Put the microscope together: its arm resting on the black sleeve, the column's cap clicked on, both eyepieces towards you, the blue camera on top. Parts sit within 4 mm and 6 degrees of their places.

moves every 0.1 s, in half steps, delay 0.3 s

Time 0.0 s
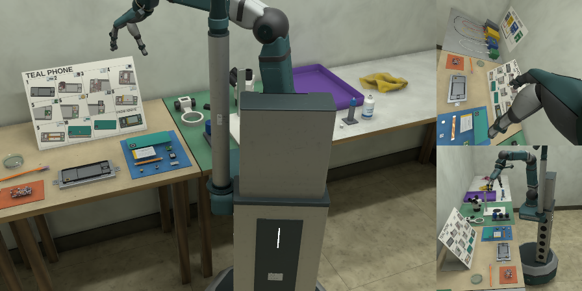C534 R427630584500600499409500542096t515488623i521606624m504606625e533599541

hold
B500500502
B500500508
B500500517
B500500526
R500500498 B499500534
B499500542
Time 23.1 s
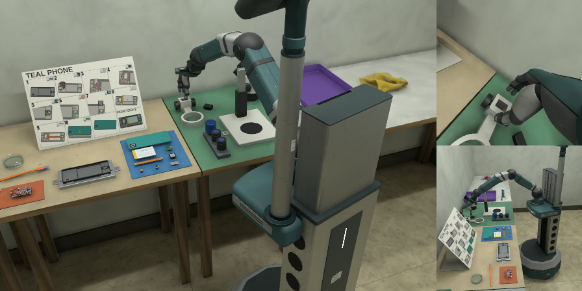C534 R460715675486599494466501594057t515511624i521583625m504583625e522630582

hold
R500512502
R500526502500500500500
R500538502
R500540500
R500536500
R500528500
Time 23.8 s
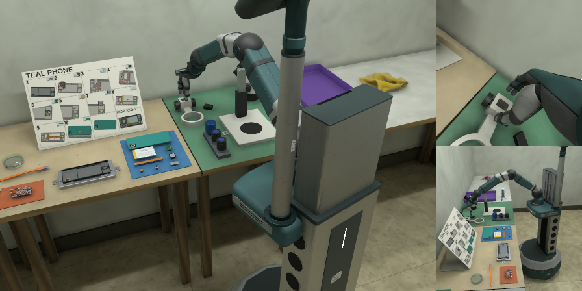C534 R460718675486599495466500594057t515511624i521583625m504583625e522630583

R500516500
hold
hold
hold
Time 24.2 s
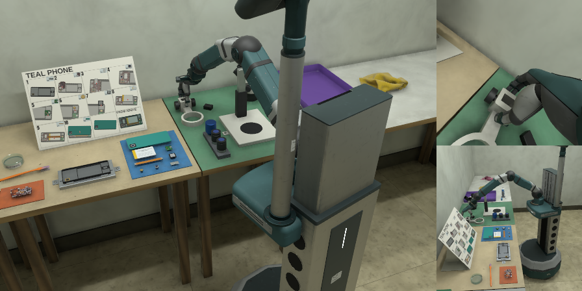C534 R460725675486599495466500594057t515511624i521583625m504583625e521633585

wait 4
Rt501506500i500495500m500495500
hold
Rt500505500i500495500m500495500
Rt500504500i500495500m500495500
R502500502t500504500i500495500m500495500
Rt500504500i500495500m500495500
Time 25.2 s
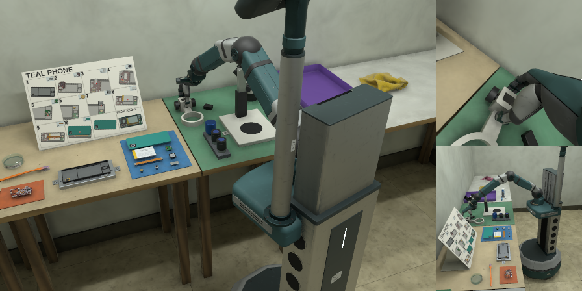C534 R460726675486599495466500594049t515515624i521579625m504579625e521634585

Rt500500499i500499500m500499500
Rt500511498i500493499m500497499
Rt501522495i500486497m500493498
Rt502530492i500481495m501490497
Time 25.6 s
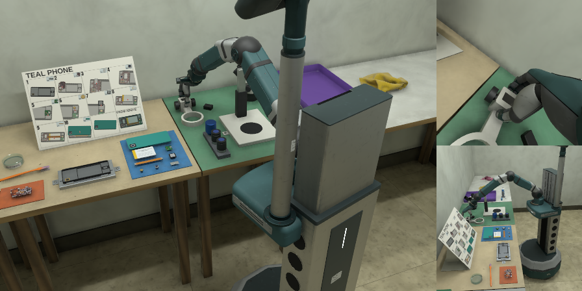C534 R460726675486599495466500594042t515518624i521575626m504575626e521634585

R500498500502498498500
R496498499503492495500t502530492i499480495m500488497
R491498495505484491500
R489498494506476487500t502530491
R486500492509472482500
R484500491511468482500
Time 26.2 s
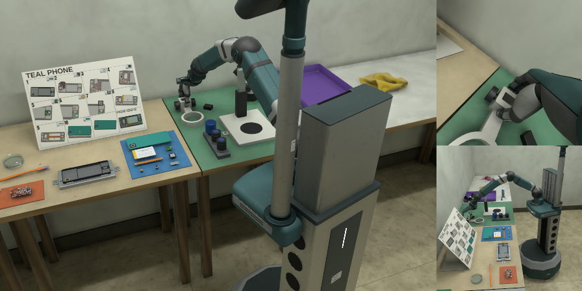C534 R460726675488599495464500593038t516520624i521573625m504574625e520634585

R484500489511468482500
R484502489511468482500
R488504490511472484500
R492504491510478488500
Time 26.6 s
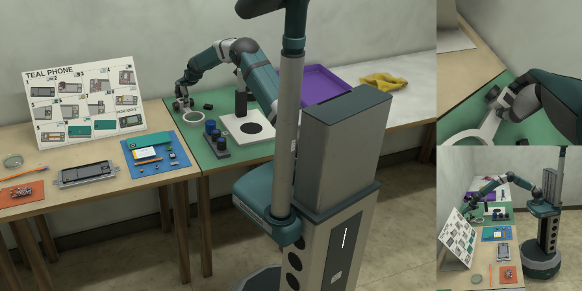C534 R458726674499600500447500585038t517521624i521574625m503573626e519635585

R495494493507486493500t500529491m501489496
R497474496
R506450497
R519430493500502500500
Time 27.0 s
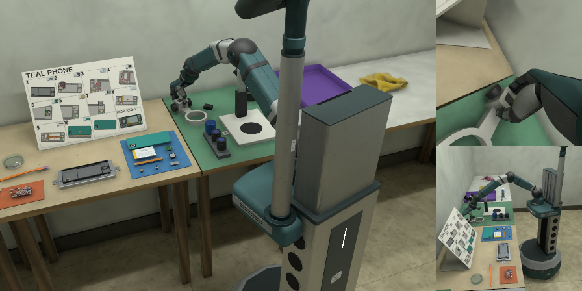C534 R456726673509599509432500573038t517521624i521574625m503573626e517635584

R532418486498506500500
R546410482496510503500
R553406477494512503500t499530491
R554406474494514503500
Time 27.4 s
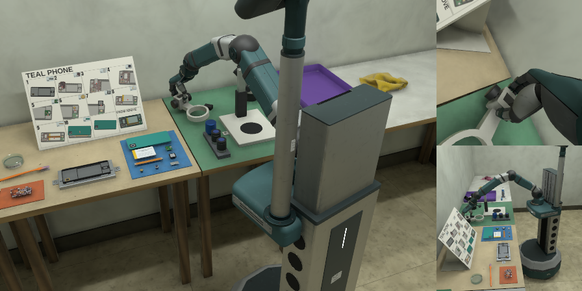C534 R457718671510599510430500571038t517520625i521573625m504573625e519630581

R555406476494514503500
R555406476496512503500
R555404476496512503500
R557404476494512503500
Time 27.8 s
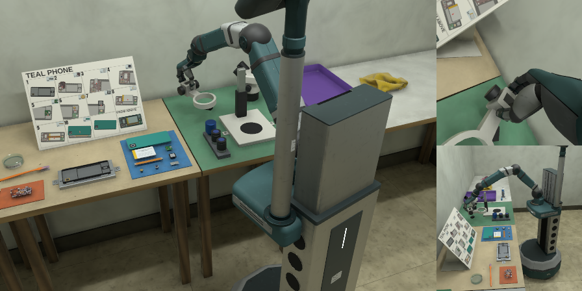C534 R466700667508599507436500577038t516520625i521573625m504573625e527618572

R559408476494514501500
R563412477494514501500
R573422477496514501500
R583434478496516501500
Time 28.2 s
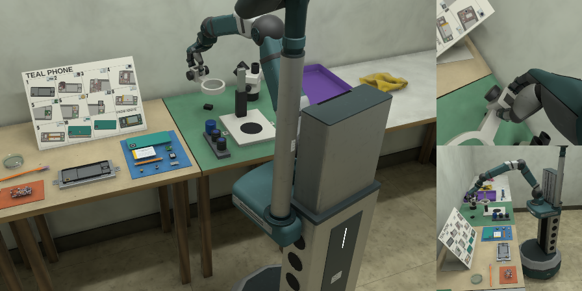C534 R477681662506600504443500582038t515520625i521573625m504573625e536609562

R594452478496516501500
R600468481498516498500
R603488482497516496500
R599502487497514496500
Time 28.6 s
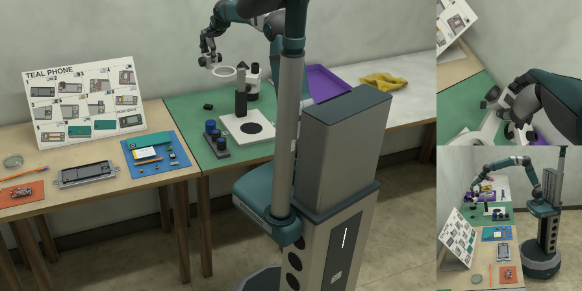C534 R491666657505600502452501588038t515520625i521573625m504573625e543603552

R584508492499512496500
R562508495499508496500
R538504498
R518500501500502498500
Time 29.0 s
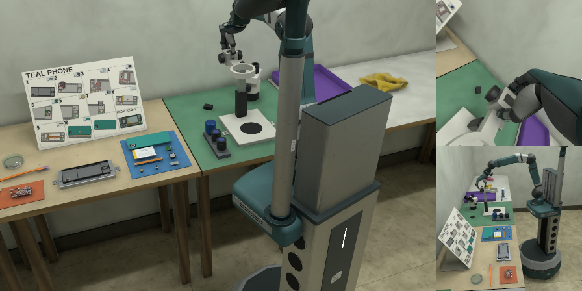C534 R511663653505600500462502592038t514520625i521573625m504573625e550600544

R509498503
hold
Rt503530491
hold
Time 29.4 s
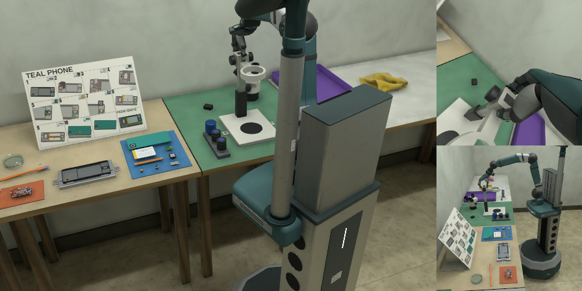C534 R519664652507600500465502594038t514520625i521573625m504573625e552599541

hold
R502496500498502500500
hold
R500496498498500498500
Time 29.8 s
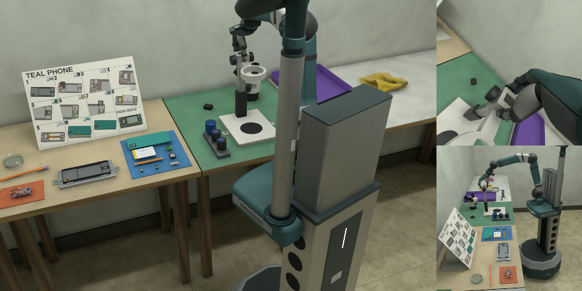C534 R519664652507600500466502594038t515520625i521573625m504573625e552599541

R500498498
hold
R500502500
R498512498
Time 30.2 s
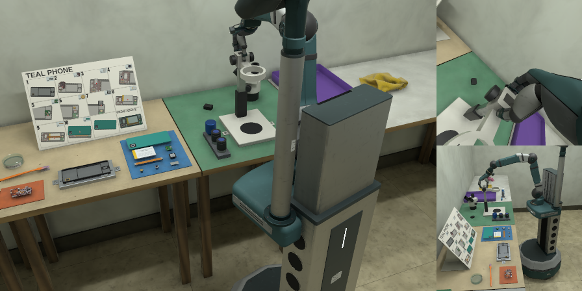C534 R520664652507600500466503594038t515520625i521573625m504573625e552600541

R498518498
R500520498
R500516498
R500514500
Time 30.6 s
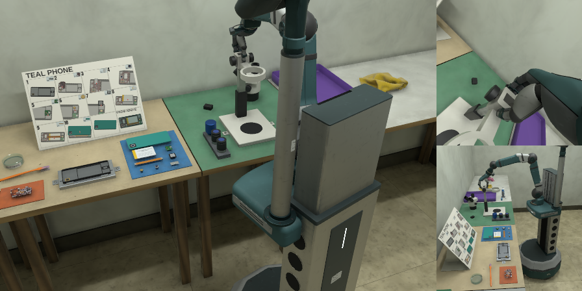C534 R519666652507600499466503594038t515520625i521573625m504573625e552600542

R502512498498500498500
R502504498
hold
hold
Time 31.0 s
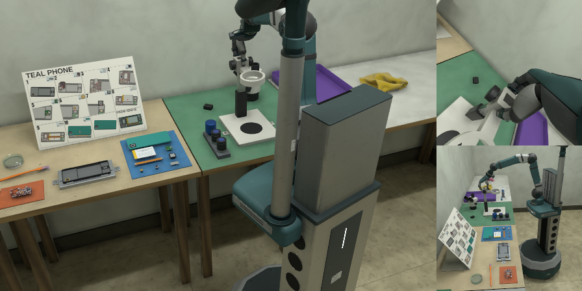C534 R519670652507600500466503594038t515520625i521573625m504573625e552600542

R502516498
R502538498
R502564498
R500580498
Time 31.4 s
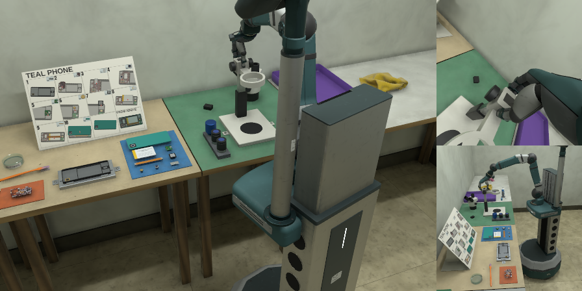C534 R519671652507600499466503594038t515520625i521573625m504573625e552600542

R500576498
R500560498
R500540498
R500528498
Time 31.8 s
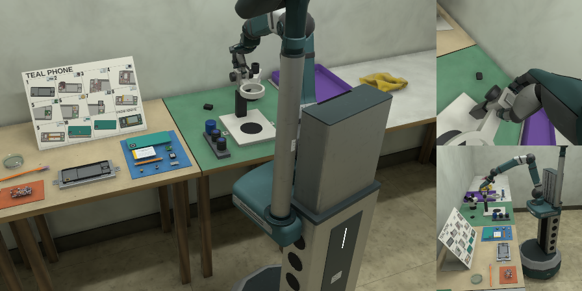C534 R519684652507600499466503594038t515520625i521573625m504573625e551600545

R500514498
hold
hold
R500502498500500500500t502523494i500485496m500492498
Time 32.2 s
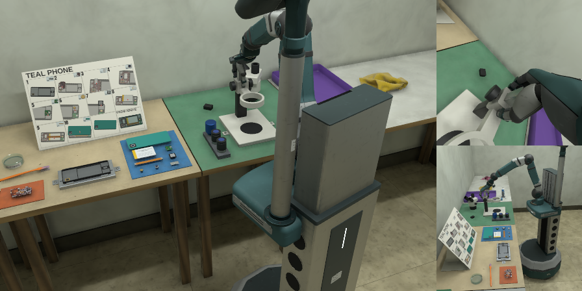C534 R519692652507600499466503594038t515520625i521573625m504573625e550601549

R500500498t501508498i500495499m500497499
Rt500499500i500501500m500501500
R500496498t500497500i500503500m500503500
R500480498t500495500i500505500m500505500
R500460500t500489500i500511500m500511500
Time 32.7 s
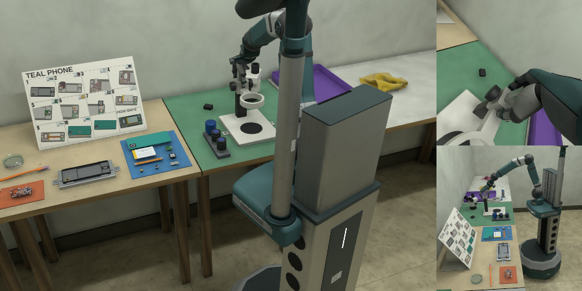C534 R519692652507600500466502594039t515520624i521573625m504574625e550601549

R500436500t500492500i500508500m500508500
R496418499500498500500t501496500i500503500m500503500
R479406497500494498500t501500500
R460408501502488498500
